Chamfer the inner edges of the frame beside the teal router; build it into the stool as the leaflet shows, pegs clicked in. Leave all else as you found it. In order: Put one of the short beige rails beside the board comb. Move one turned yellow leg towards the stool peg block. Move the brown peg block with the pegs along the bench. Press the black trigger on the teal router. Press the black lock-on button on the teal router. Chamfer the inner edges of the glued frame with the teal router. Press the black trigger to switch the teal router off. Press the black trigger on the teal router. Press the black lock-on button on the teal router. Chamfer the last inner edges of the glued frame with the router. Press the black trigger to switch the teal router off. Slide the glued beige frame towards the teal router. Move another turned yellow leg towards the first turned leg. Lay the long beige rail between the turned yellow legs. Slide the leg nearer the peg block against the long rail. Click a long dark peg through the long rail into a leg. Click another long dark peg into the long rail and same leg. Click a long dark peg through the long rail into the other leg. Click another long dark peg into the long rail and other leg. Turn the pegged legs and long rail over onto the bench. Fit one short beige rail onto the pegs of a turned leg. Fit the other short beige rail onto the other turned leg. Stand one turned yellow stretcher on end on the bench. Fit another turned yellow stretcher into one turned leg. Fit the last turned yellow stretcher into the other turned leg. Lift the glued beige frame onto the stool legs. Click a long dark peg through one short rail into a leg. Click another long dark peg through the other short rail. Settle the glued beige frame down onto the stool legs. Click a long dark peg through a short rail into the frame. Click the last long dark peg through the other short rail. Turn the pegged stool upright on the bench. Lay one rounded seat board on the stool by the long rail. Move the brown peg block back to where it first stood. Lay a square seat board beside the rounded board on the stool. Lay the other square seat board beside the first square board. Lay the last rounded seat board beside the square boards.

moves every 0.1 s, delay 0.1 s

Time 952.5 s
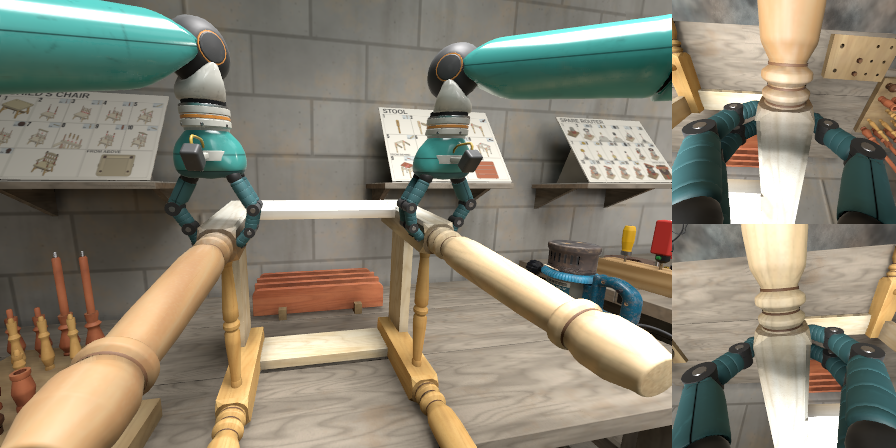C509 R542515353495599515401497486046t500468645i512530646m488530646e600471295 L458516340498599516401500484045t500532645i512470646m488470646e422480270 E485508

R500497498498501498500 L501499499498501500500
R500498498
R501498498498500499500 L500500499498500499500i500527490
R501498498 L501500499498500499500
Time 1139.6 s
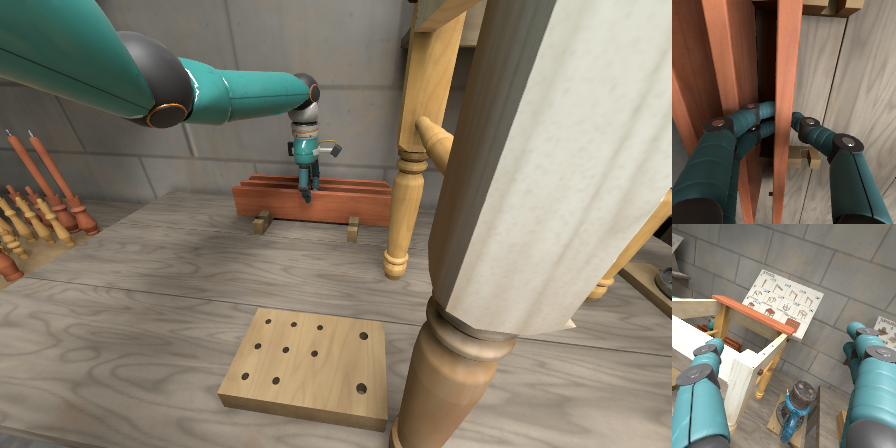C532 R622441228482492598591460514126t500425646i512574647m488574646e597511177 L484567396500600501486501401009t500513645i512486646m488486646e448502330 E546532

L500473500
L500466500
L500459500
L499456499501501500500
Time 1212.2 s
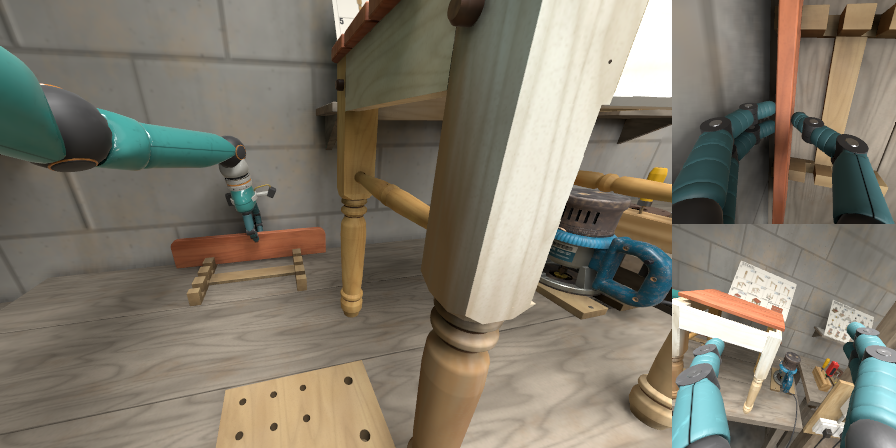C522 R622445227482492598591460514126t500425646i512574647m488574646e597515176 L445569410508597521522519404014t500516645i512484647m488485647e420500327 E546522

Lt500495498i500504498m500505498
Lt500485493i500512495m500515495
Lt500475486i500521490m500523490
Lt500473484i500522489m500523489
L500500500i500522489m500523489
Lt500474485
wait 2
L500493500
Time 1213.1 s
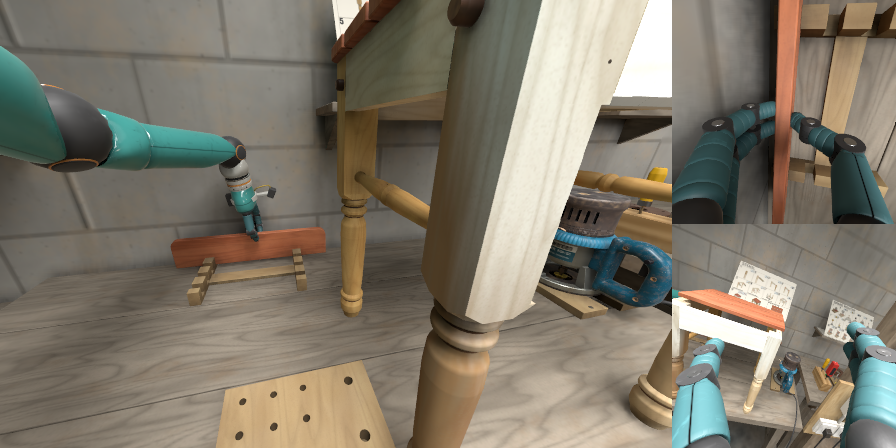C522 R622445227482492598591460514126t500425646i512574647m488574646e597515176 L445570410508598521522519404010t500513644i512486646m488487646e420500327 E546522

L500486500
L500479500
L501474498
L502468494
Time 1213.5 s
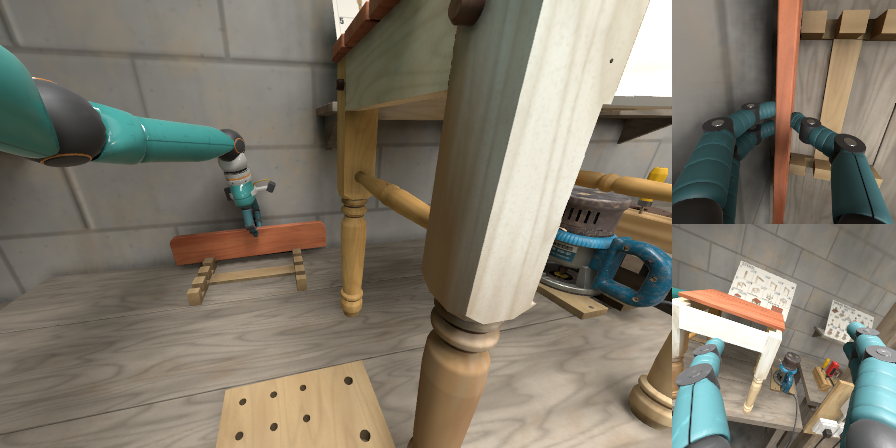C522 R622445227482492598591460514126t500425646i512574647m488574646e597515176 L445565410508598521522519404010t500513644i512486646m488487646e418498327 E546522

L502463488500500501500
L504459484500501503500
L506456482501502505500
L510455479503506512500
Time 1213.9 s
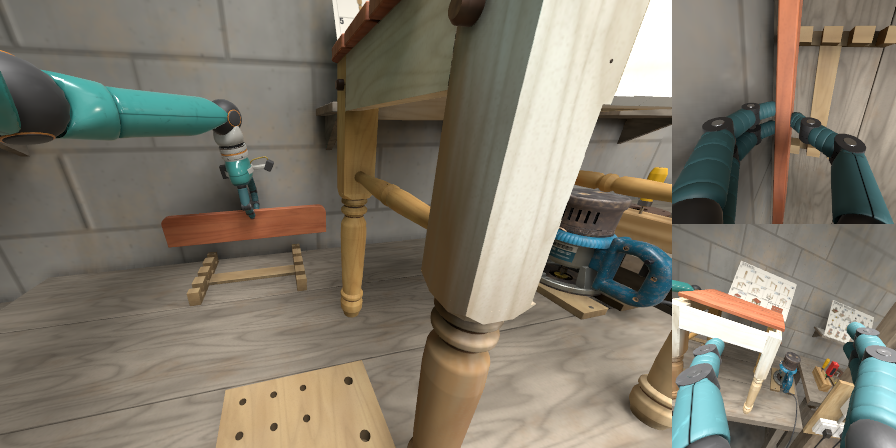C522 R622445227482492598591460514126t500425646i512574647m488574646e597515176 L446549405506598521521520404010t500513644i512486646m488487646e410490326 E546522

L513455477504510518500
L514454477506513520500
L514451479508515520500e500470503
L514450480508516518500e502471503
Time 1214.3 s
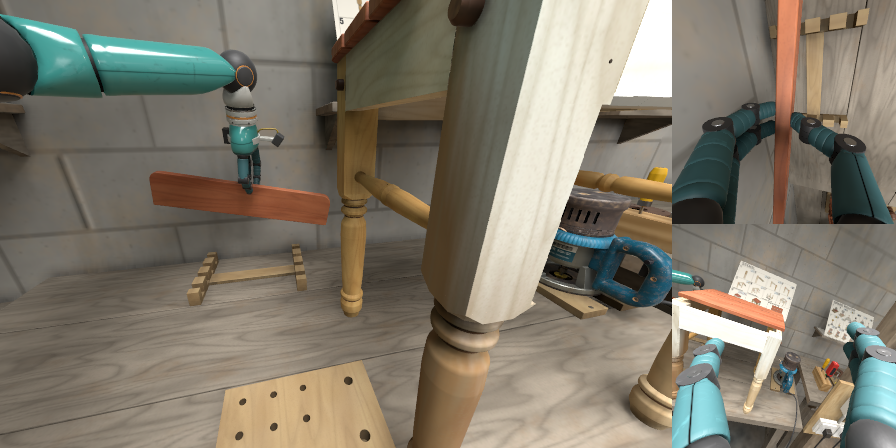C522 R622445227482492598591460514126t500425646i512574647m488574646e597515176 L451529396487595529502530405010t500513644i512486646m488487646e406479326 E546522

L513450481508517517500e503474502
L513450482508518516500
L513449483508519515500
L513451484508519514500
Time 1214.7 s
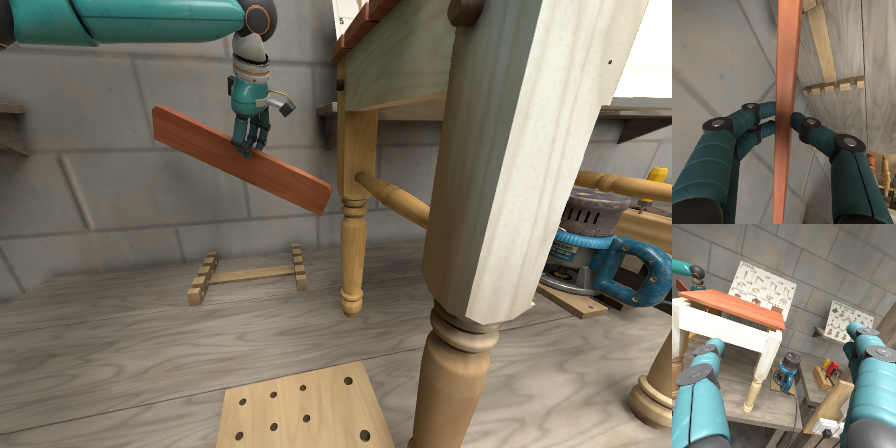C522 R622445227482492598591460514126t500425646i512574647m488574646e597515176 L456507388473584547469538413010t500513644i512486646m488487646e406467326 E546522

L514451484509519514500
L514452484509520514500
L514452485508520513500e501479497
L515453485508520513500e500479496
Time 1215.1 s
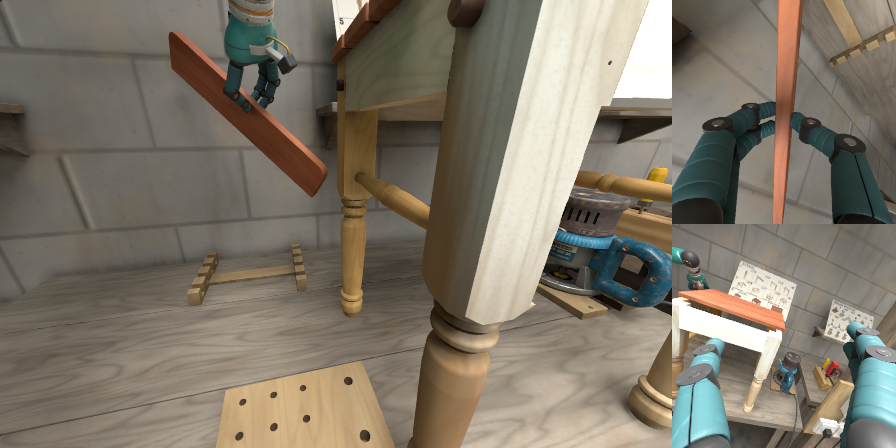C522 R622445227482492598591461514126t500425646i512574647m488574646e597515176 L462485381473570566437539432010t500513644i512486646m488487646e407458326 E546522

L515454485508520513500e501484497
L515455485508521513500e502487497
L516455485508521513500e502489498
L517458485508521512500
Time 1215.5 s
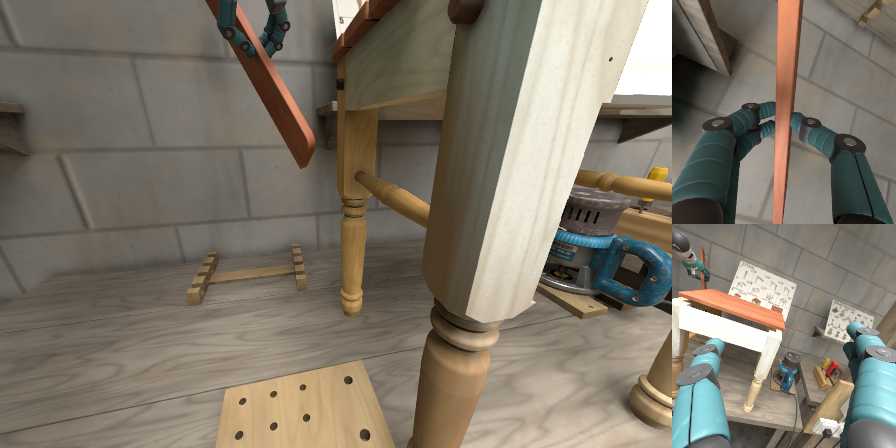C522 R622445227482492598591460514126t500425646i512574647m488574646e597515176 L469464374483557580413530461010t500513644i512486646m488487646e407450324 E546522

L518458485508520512500
L519459485507521513500
L520461486507521513500
L521462485508521513500
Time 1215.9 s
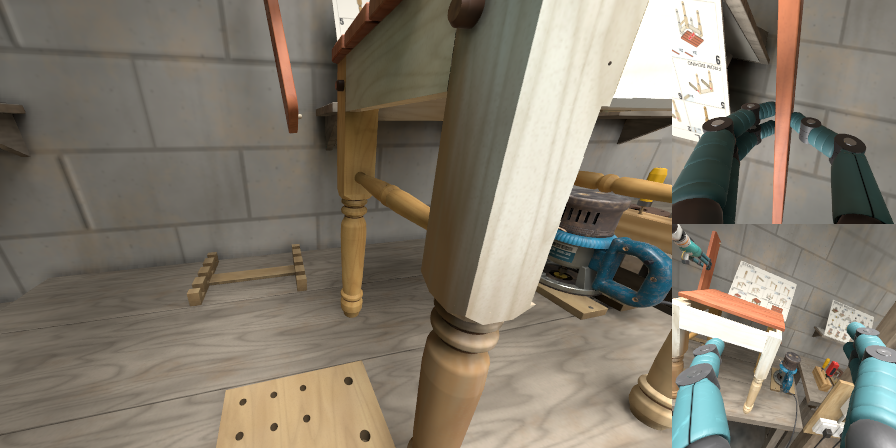C522 R622445227482492598591461514126t500425646i512574647m488574646e597515176 L478446368501546589401514493009t500513644i512486646m488487646e409448324 E546522

L522463485508521513500
Re500501500 L523464485507520513500e512491503
L525466484507521514500
L526469483507521514500
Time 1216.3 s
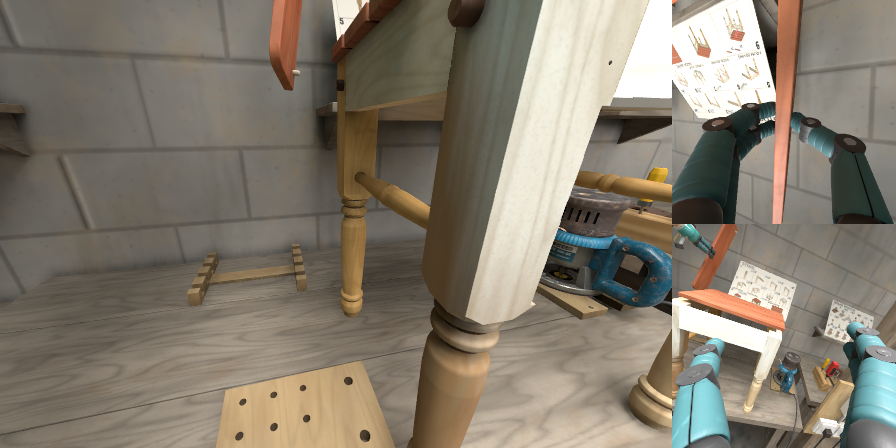C522 R622445228482492598591460514126t500425646i512574647m488574646e597515176 L488429361521538590403493525009t500513644i512487646m488487646e414445327 E546522

L528471483507520514500
L530473483508520514500e522487504
L532476482508519515500e522484502
L534478481508519515500
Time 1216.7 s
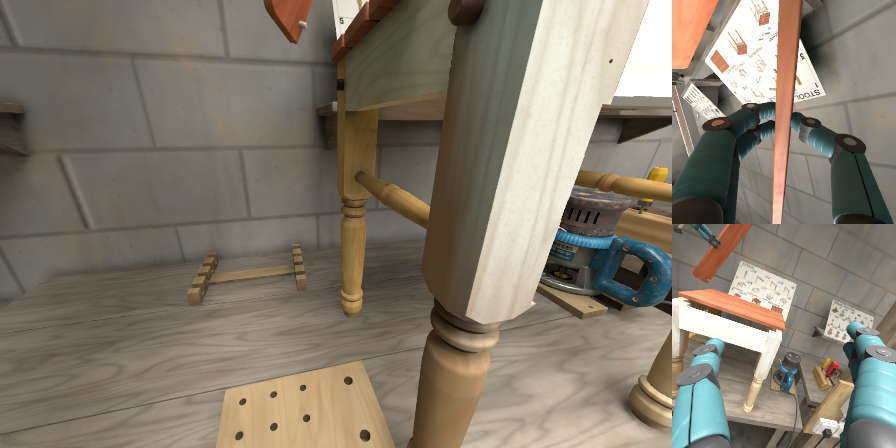C522 R622445227482492598591460514126t500425646i512574647m488574646e597515176 L501416354540536584420469551009t500513644i512487645m488487646e424441329 E546522

L537483480507519515500
L541486479508518516500e530484500
L543490478509517517500e530482497
L545495477509516516500e536486497
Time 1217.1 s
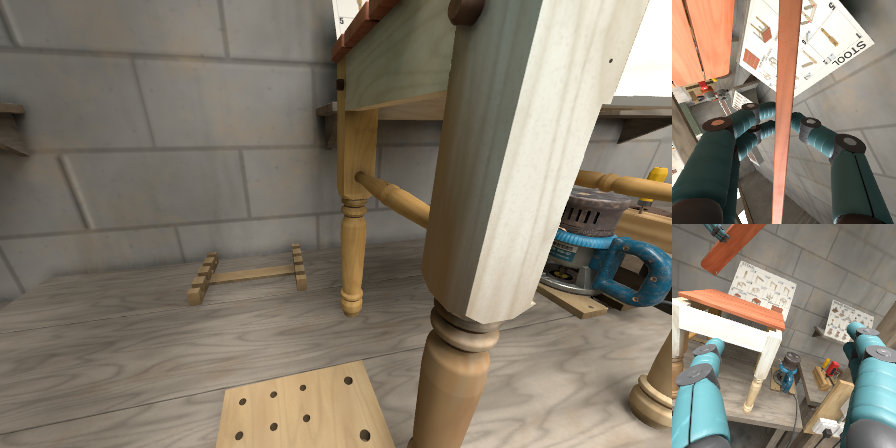C522 R622445228482492598591460514126t500425646i512574647m488574646e597515176 L518408345553539575447446565009t500513644i512487645m488487646e438434330 E546522

L548500476509515516500e540489496
L549508477509512516500e542491494
L549512476509510515500e542493492
L549517476509509514500e540494490
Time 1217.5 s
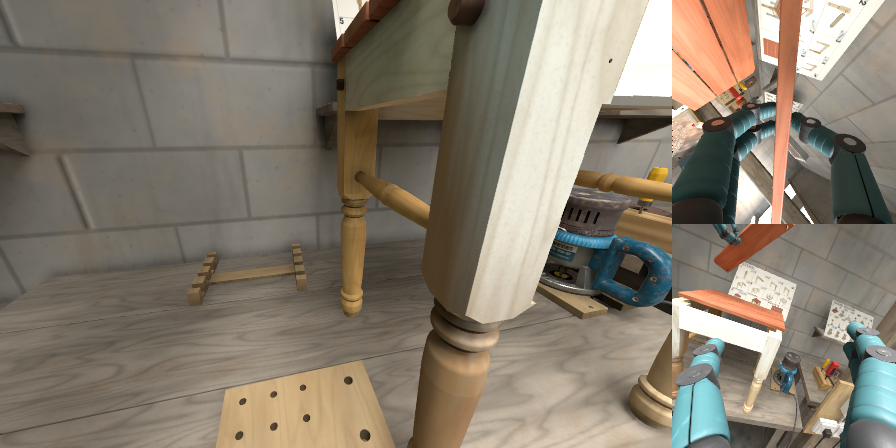C522 R622445227482492598591460514126t500425646i512574647m488574646e597515176 L539409334558544568478427565009t500513644i512487645m488487646e456429328 E546522

L548520477509508513500e539497489
L545523479508506511500
L544526479508504510500
L544528479509503510500
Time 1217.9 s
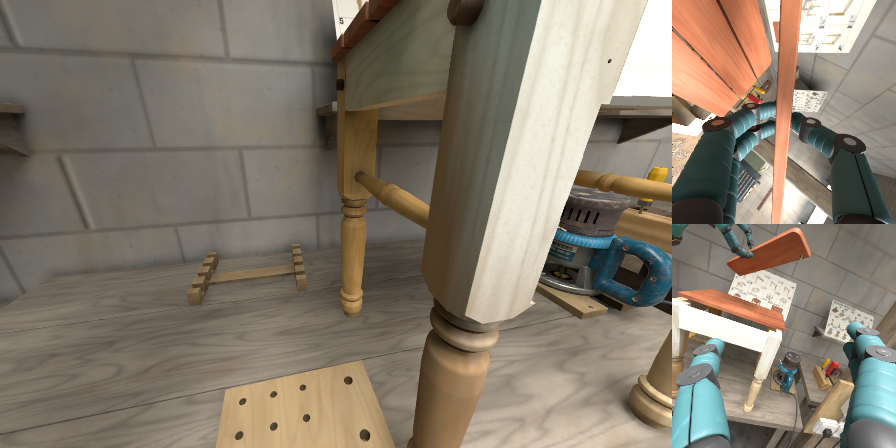C522 R622445228482492598591461514126t500425646i512574647m488574646e597515176 L560418325557548567502418557009t500513644i512487645m488487646e474427323 E546522

L543530480509502509500
L542532481508501508500
L540533481508500507500i500521491m500524489
L540534481508500506500
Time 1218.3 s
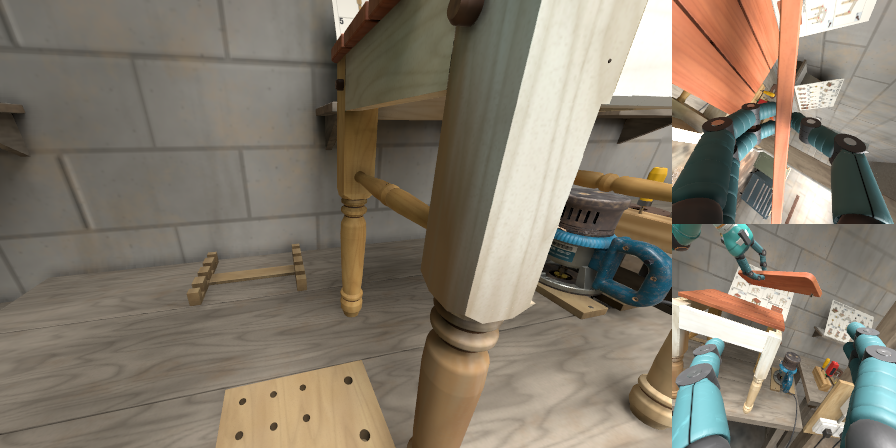C522 R622445227482492598591460514126t500425646i512574647m488574646e597515176 L580431316551547572517412545009t500513644i512487645m488487646e492429314 E546522

L538534482508500506500
L532530485507499505500
L523521489505499504500
L512510494
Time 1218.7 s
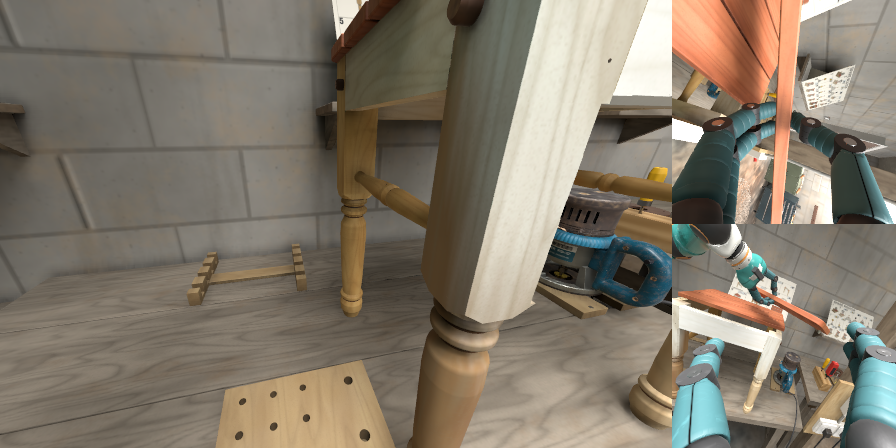C522 R622445227482492598591460514126t500425646i512574647m488574646e597515176 L596446308546543578525410535009t500513644i512487646m488487646e507434303 E546522

L503503498501501500500
hold
hold
hold
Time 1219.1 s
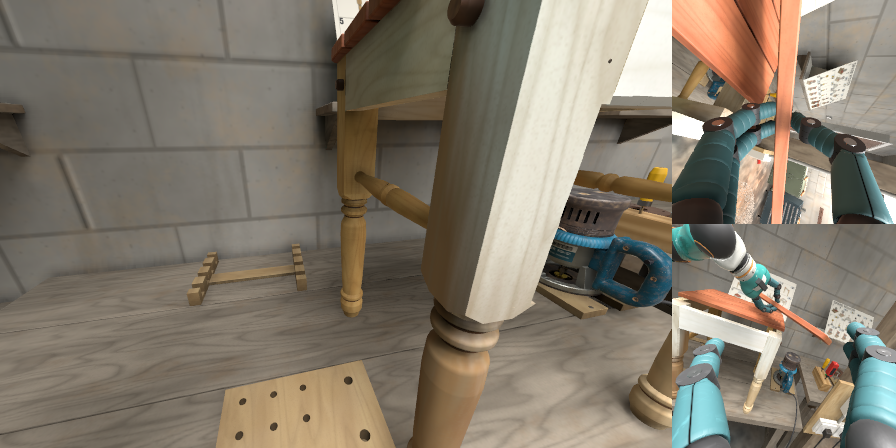C522 R622445227482492598591460514126t500425646i512574647m488574646e597515176 L599449307545542578527410533009t500513644i512487646m488487646e510436300 E546522

B499498502
B498495506
B497492510
B496489514
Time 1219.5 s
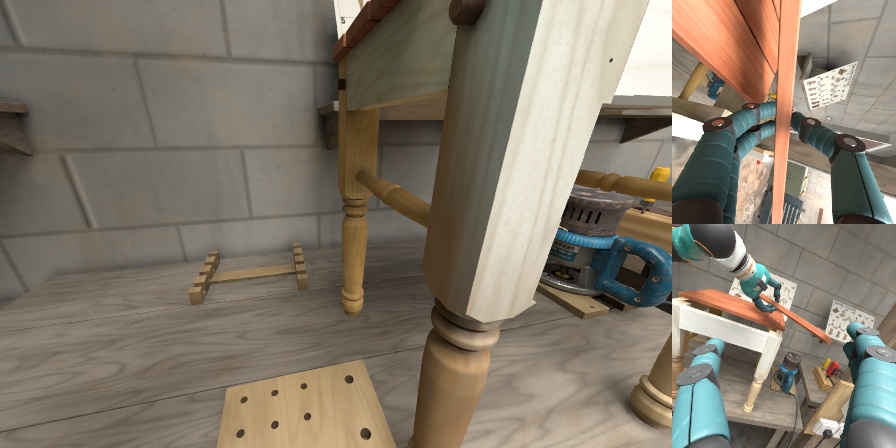C522 R622445228482493598591460514126t500425646i512574647m488574646e597515176 L599449307546542578527410533009t500513644i512486646m488487646e510436300 E546522

L500499499 B494486518
B493482522
B492479526
B491477529
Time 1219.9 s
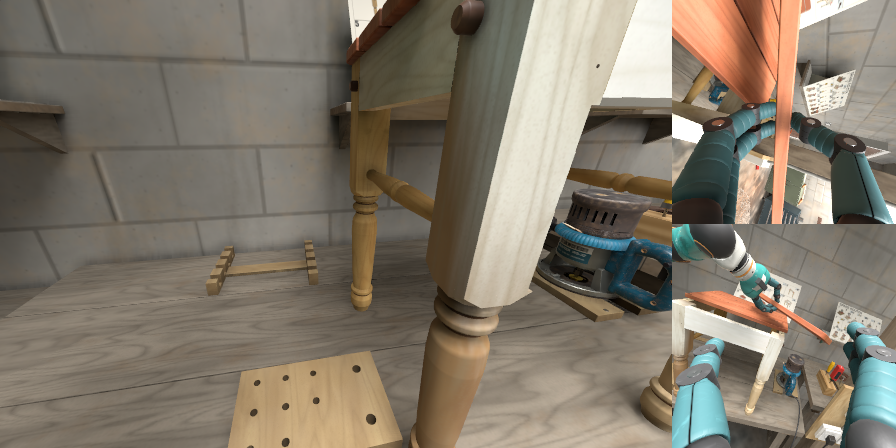C522 R622445228482493598591460514126t500425646i512574647m488574646e598515176 L599449307546542578527410533009t500513644i512486646m488487646e510436300 E546522

B490474533
B489472535
B488470538
B488468541
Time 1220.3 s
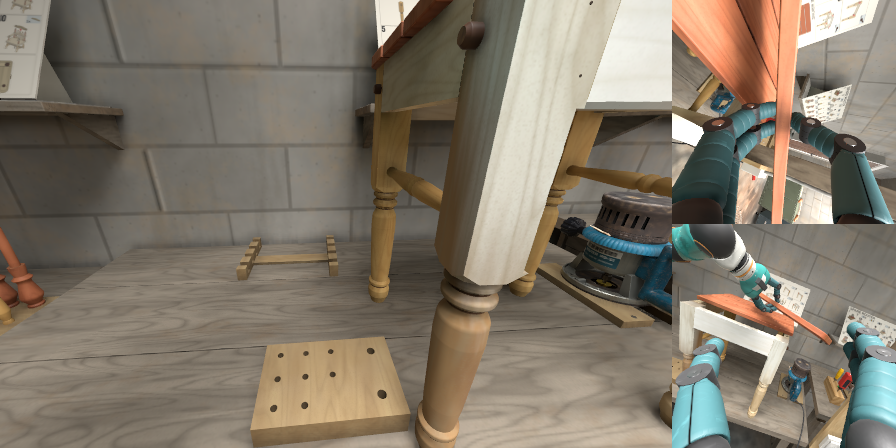C522 R622445228482492598591460514126t500425646i512574647m488574646e597515176 L599449307546542578527410533009t500513644i512486646m488487646e510436300 E546522

B487465543
B487464545
B486463546
B486462547
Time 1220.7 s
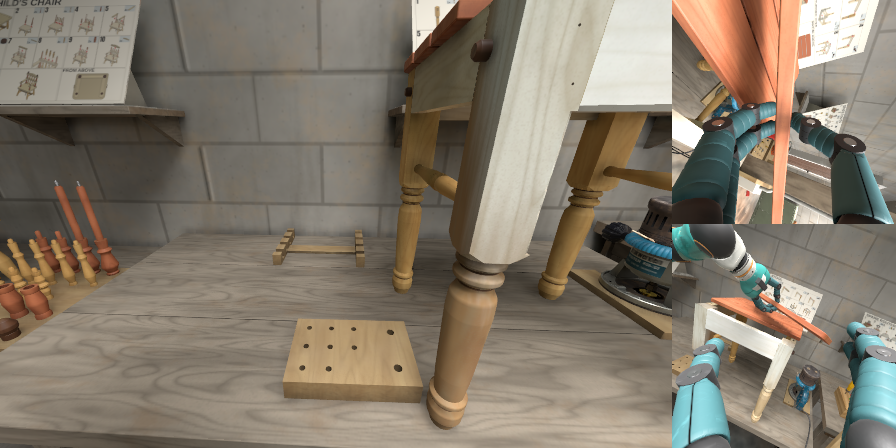C522 R622445228482492598591460514126t500425646i512574647m488574646e597515176 L599449307546542578527410533009t500513644i512486646m488487646e510436300 E546522

B486461548
B486461549
B486461548
B486462548
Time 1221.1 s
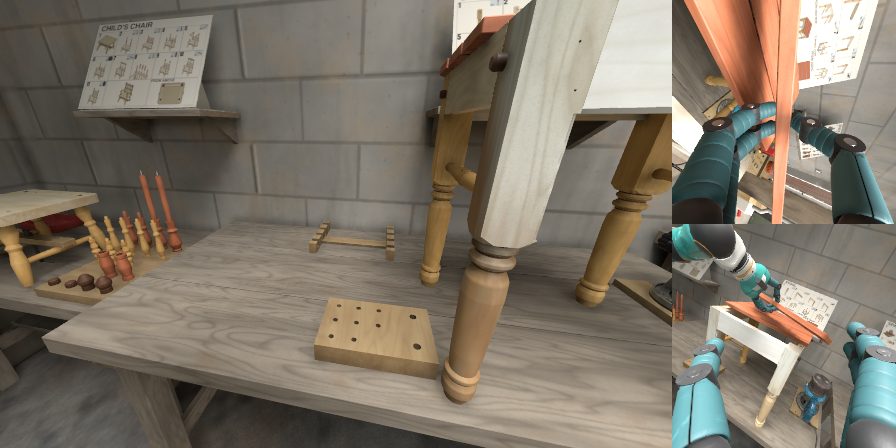C522 R622445227482492598591460514126t500425646i512574647m488574646e597515176 L599449307546542578527410533009t500513644i512486646m488487646e510436301 E546522

B486462548
B486463547
B486464545
B487465544
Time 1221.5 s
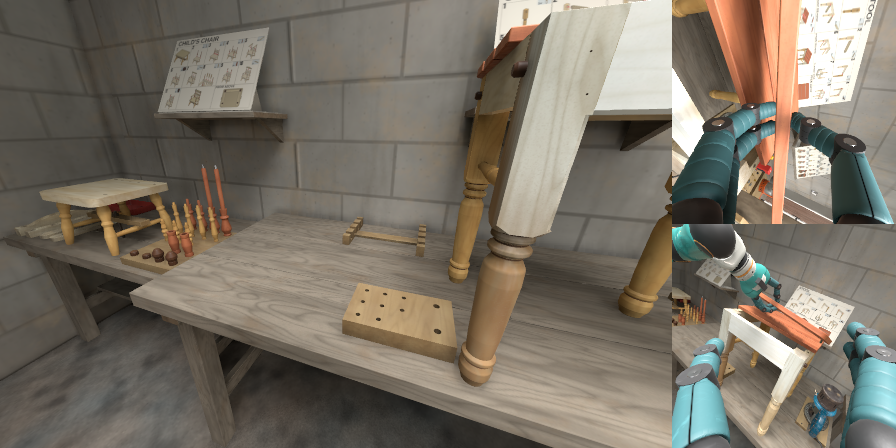C522 R622445227482492598591460514126t500425646i512574647m488574646e597515176 L599449307546542578527410533009t500513644i512486646m488487646e510436301 E546522

B488467541
B488468539
B489471537
B490473534
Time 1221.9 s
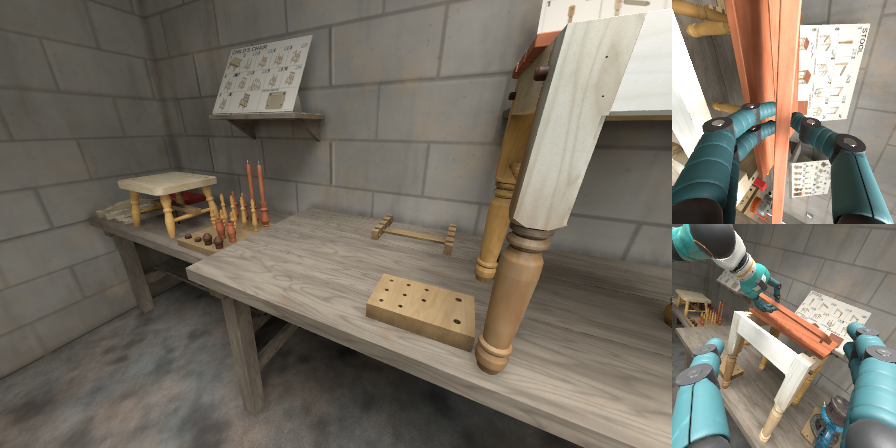C522 R622445227482492598591460514126t500425646i512574647m488574646e597515176 L599449307546542578527410533009t500513644i512486646m488487646e510436300 E546522

B490475531
B491478528
B492481524
B494484520
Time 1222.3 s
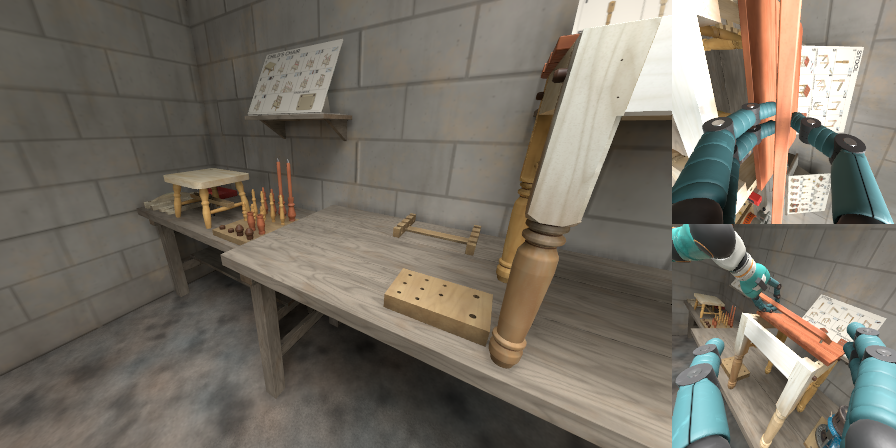C522 R622445227482492598591460514126t500425646i512574647m488574646e597515176 L599449307546542578527410533009t500513644i512486646m488487646e510436301 E546522

B495488516
B496491512
B497493508
B499496504
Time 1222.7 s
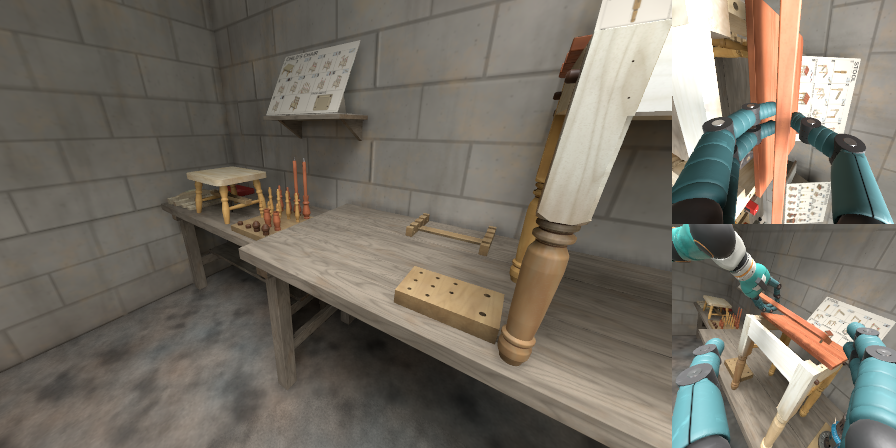C522 R622445227482492598591461514126t500425646i512574647m488574646e597515176 L599449307546542578527410533009t500513644i512486646m488487646e510436301 E546522

hold
hold
hold
hold
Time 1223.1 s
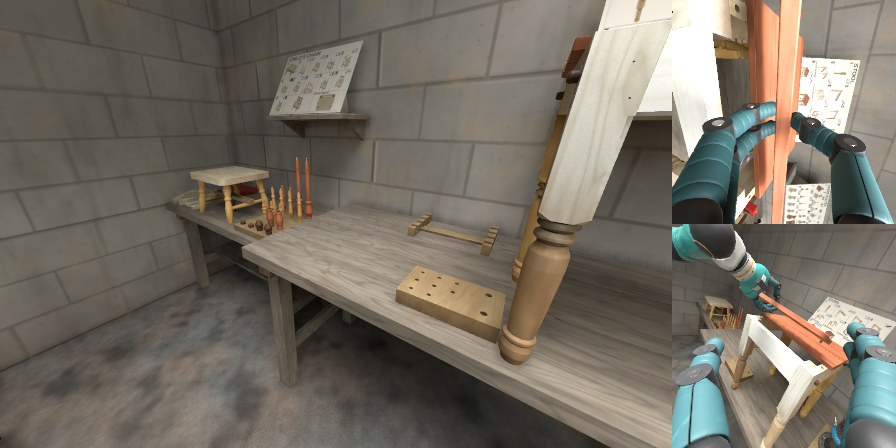C522 R622445227482492598591460514126t500425646i512574647m488574646e597515176 L599449307545542578527410533009t500513644i512486646m488487646e510436300 E546522

hold
hold
hold
hold
E490495
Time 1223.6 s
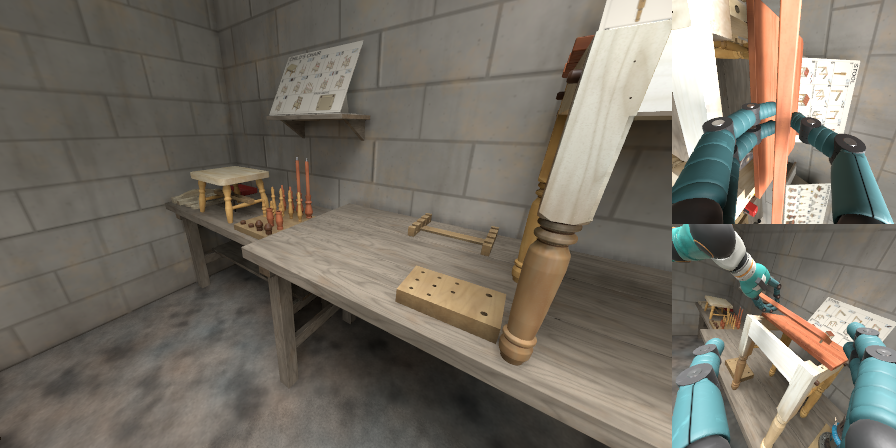C522 R622445227482492598591460514126t500425646i512574647m488574646e597515176 L599449307546542578527410533009t500513644i512486646m488487646e510436300 E546522

E466484
E433470
E402456
E381446
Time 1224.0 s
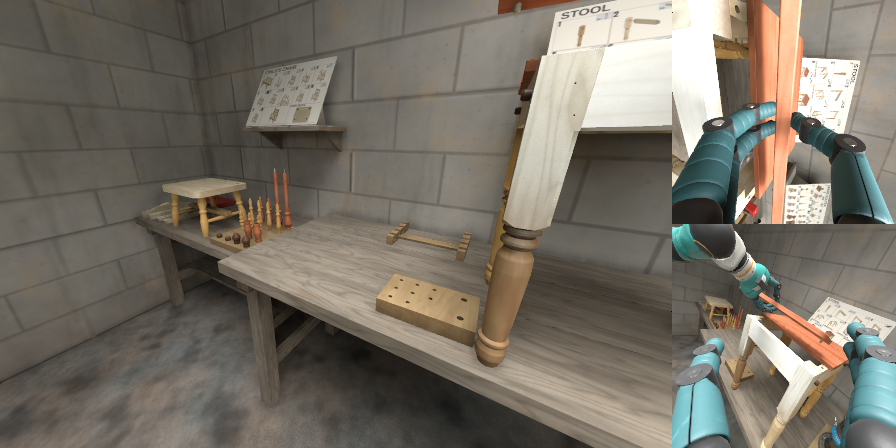C519 R621447242470492595588460525126t500425646i512574647m488574646e603517188 L588450318535542583522410536009t500513644i512486646m488487646e501437301 E539518

E375443
E385448
E410460
Lt500474486m500525488 E446476
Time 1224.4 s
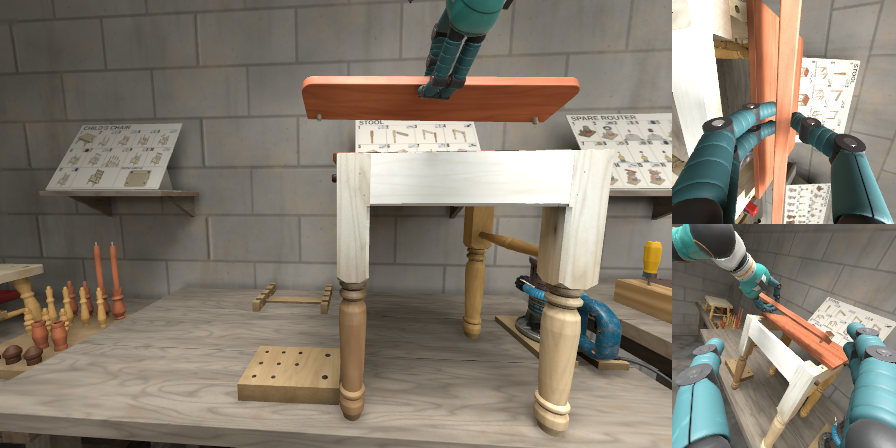C505 R596452299426492567564460566126t500425646i512574647m488574646e608522244 L530456349489542590501410543009t500513644i512486646m488487646e463443290 E509505

hold
hold
hold
hold
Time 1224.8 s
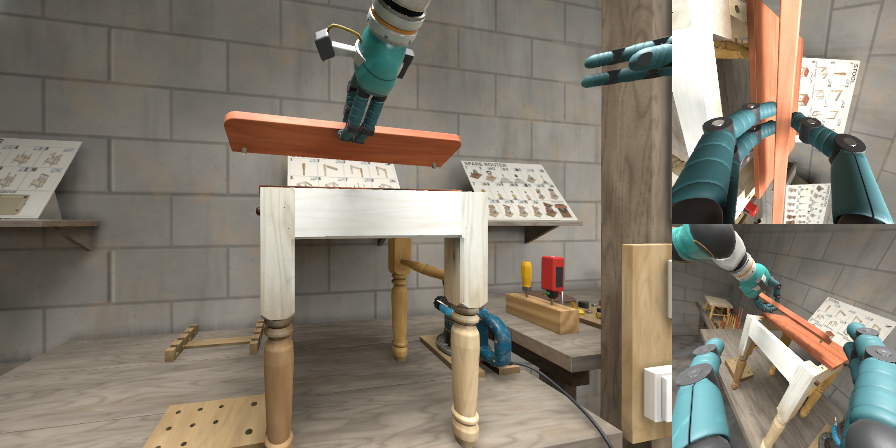C500 R581454316415492552551460577126t500425646i512574647m488574646e603524263 L507458353473542586493410542010t500514644i512487646m488487646e452445282 E498500

hold
hold
L507502499
L514506498501501499500
L521509497
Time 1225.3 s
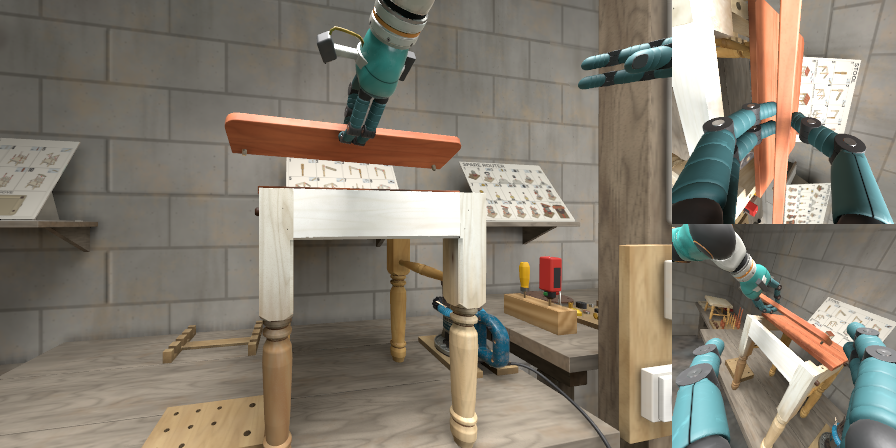C500 R581454316415492552551460577126t500425646i512574647m488574646e603524264 L509459353473542586493410542010t500514645i512487646m488487646e453445282 E498500

L523511497501501499500
L519512497
L512514499500501499500
L506514501
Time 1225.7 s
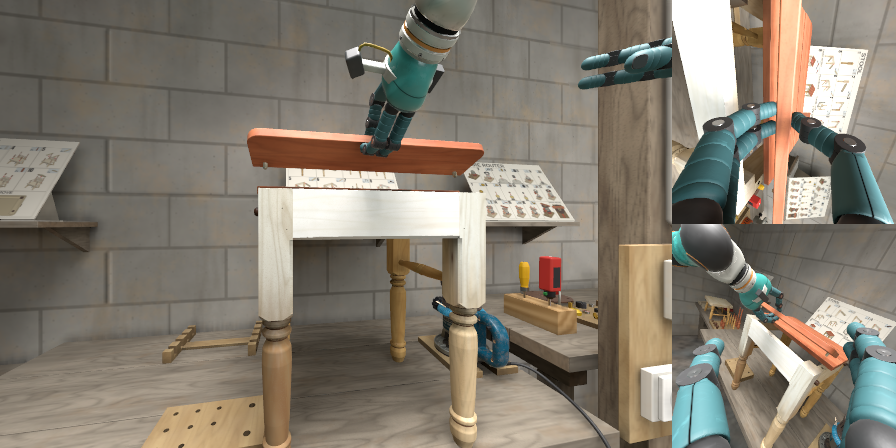C500 R581454316415492552551460577126t500425646i512574647m488574646e603524264 L517465352474542587493409542010t500514645i512487646m488487646e460448282 E498500

L501514501
L499511501
L500508501
L500506501
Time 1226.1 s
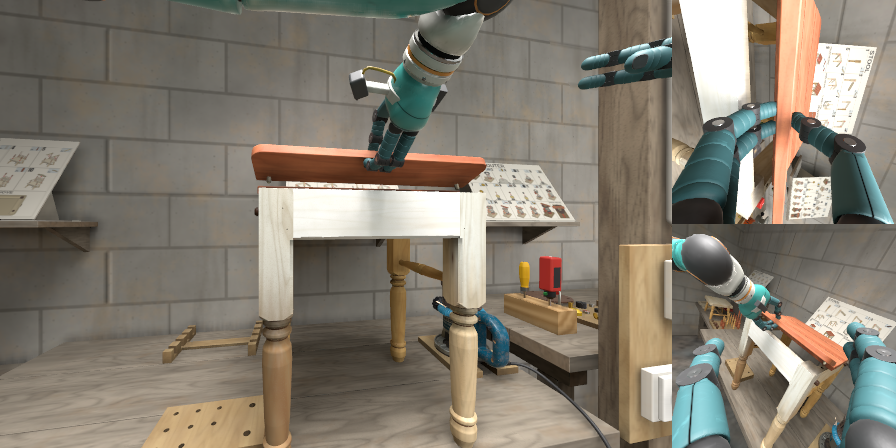C500 R581454316415492552551460577126t500425646i512574647m488574646e603524264 L518470352475542587492410542010t500514645i512487646m488487646e461452283 E498500

L500505500
hold
L500500500
hold
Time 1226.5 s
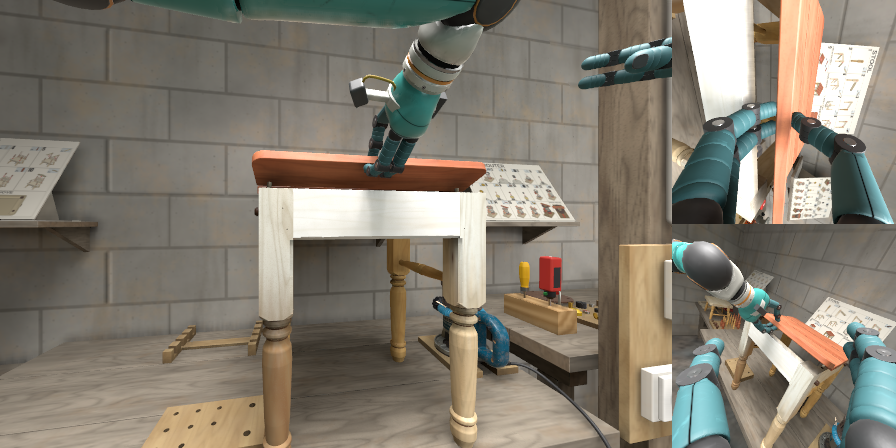C500 R581454316415492552551460577126t500425646i512574647m488574646e603524264 L518472352475542587492410542010t500514645i512487646m488487646e461453283 E498500

hold
L500500500
L500501500
L499502501
L499501502
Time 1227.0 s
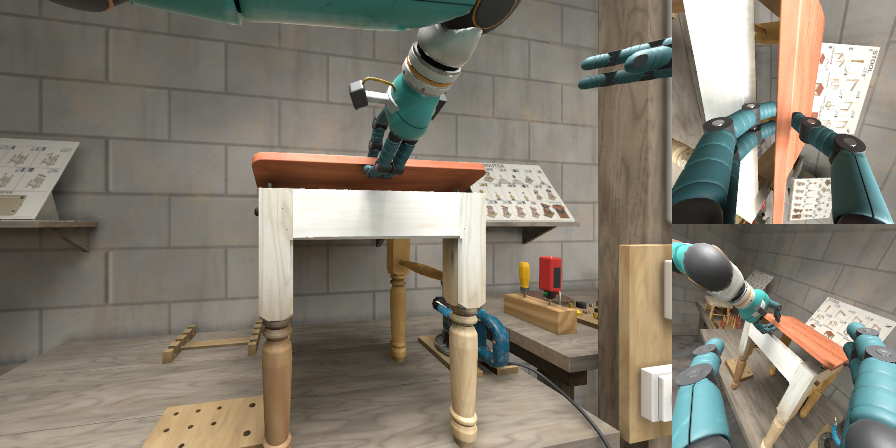C500 R581454316415492552551460577126t500425646i512574647m488574646e603524264 L518473353475543587492410542010t500514645i512487646m488487646e461453283 E498500

L500500502
L500500502
L500500502
hold
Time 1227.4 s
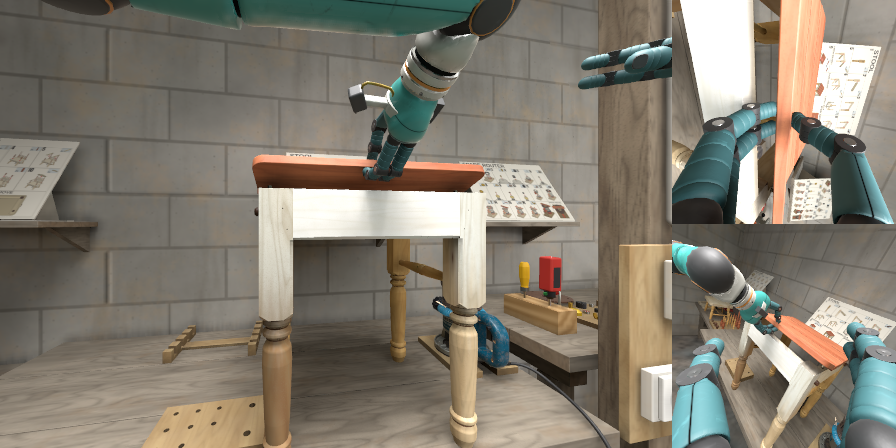C500 R581454316415492552551460577126t500425646i512574647m488574646e603524264 L518473354475543587492410542010t500514645i512487646m488487646e461453284 E498500

hold
L500499500
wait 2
L500500500
hold
L500501499
L500502498
L500502498
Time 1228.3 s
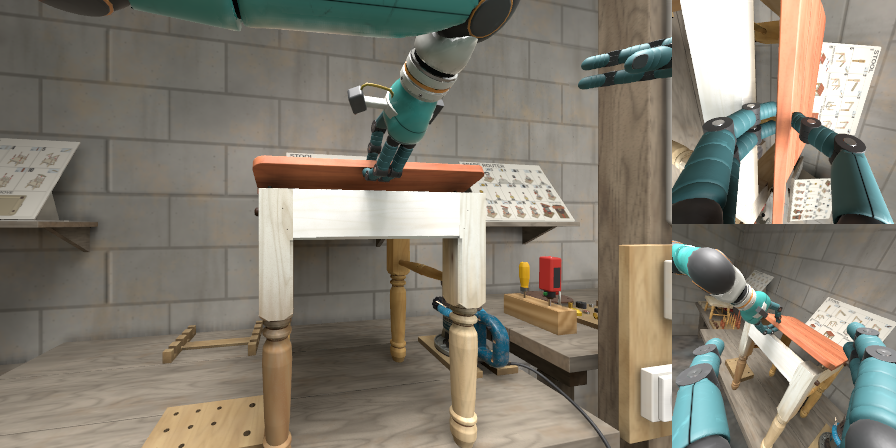C500 R581454316415492552551460577126t500425646i512574647m488574646e603525264 L518474354475542587492410542010t500514645i512487646m488487646e460454284 E498500

L500502498
L500502498
L500503498
L500503498
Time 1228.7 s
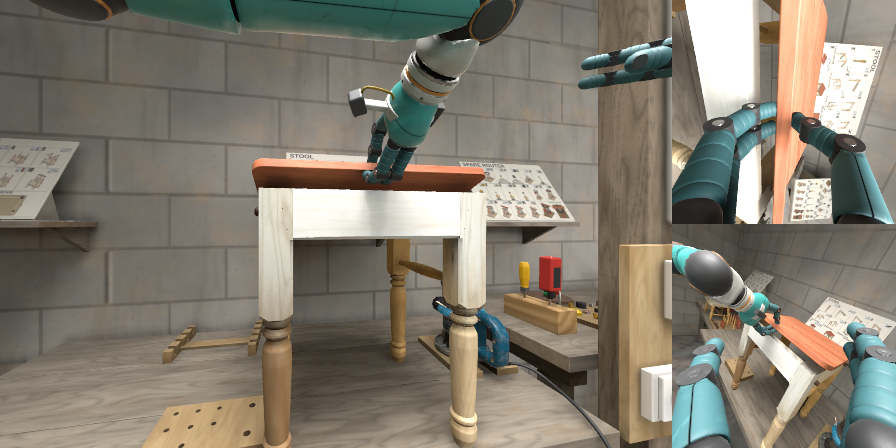C500 R581454316415492552551460577126t500425646i512574647m488574646e603524264 L518475353475542587492410542010t500514645i512487646m488487646e460454284 E498500

L500503499
L500502499
hold
L500501499
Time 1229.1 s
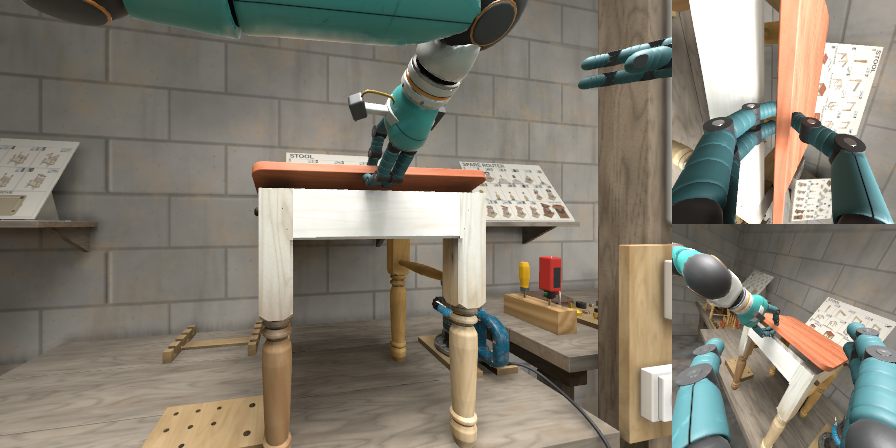C500 R581454316415492552551460577126t500425646i512574647m488574646e603525264 L518476353475542587492409542010t500514645i512487646m488487646e460455284 E498500

hold
L500500499
hold
Lt500479490i500515494m500518492
Lt500493497i500505498m500506498
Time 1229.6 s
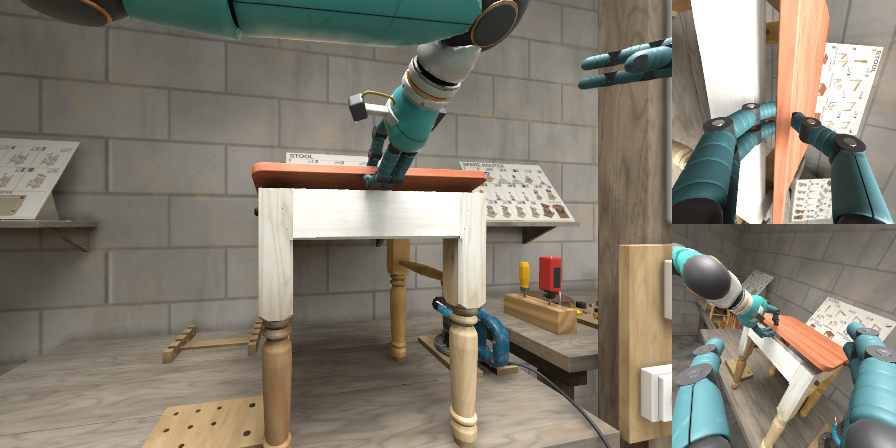C500 R581454316415492552551460577126t500425646i512574647m488574646e603525264 L518476353475542587492409542010t500514645i512487646m488487646e460455284 E498500

Lt500501500i500499500m500499500
Lt500502500i500498500m500498500
Lt500503500i500497500m500497500
Lt500504500i500497500m500497500
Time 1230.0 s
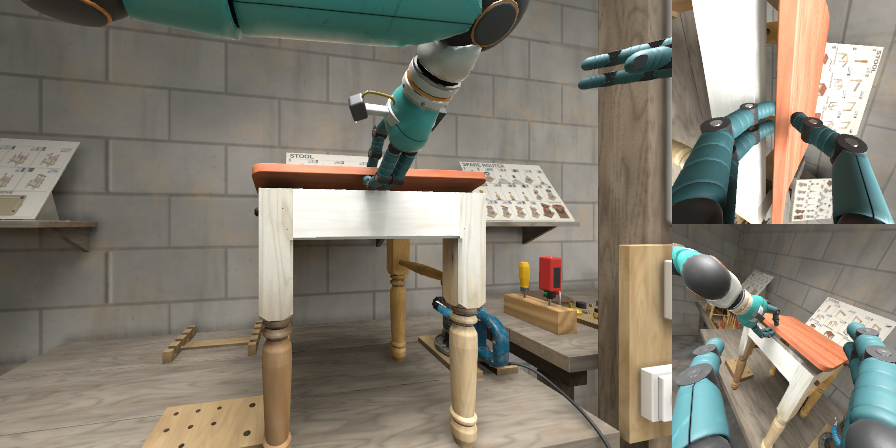C500 R581454316415492552551460577126t500425646i512574647m488574646e603525264 L518476352475542587492409542015t500516645i512484647m488484647e460455284 E498500

Lt500507500i500494499m500493499
Li500494499m500493499
L500500500t500504501i500495500
Lt500502501i500497500m500497500
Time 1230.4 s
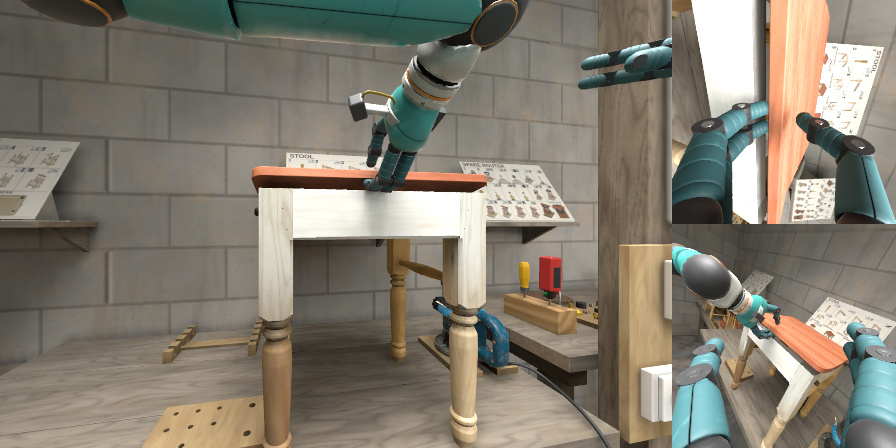C500 R581454316415492552551460577126t500425646i512574647m488574646e603525264 L518476352475542587492409542029t500522645i512476646m488476646e460455284 E498500

hold
Lt500501500
L500500499i500502500
Lm500500501
Li500503500
L500499500
L500499499i500503500
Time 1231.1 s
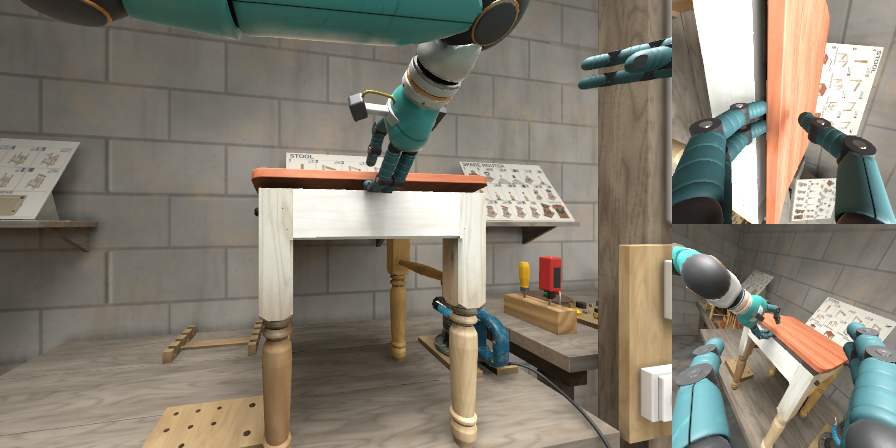C500 R581454316415492552551460577126t500425646i512574647m488574646e603525264 L518476352475542587492409542031t500524646i512475647m488476647e460455284 E498500

L500499498m500501500
L501499497
L501499496
L501500496i500503499
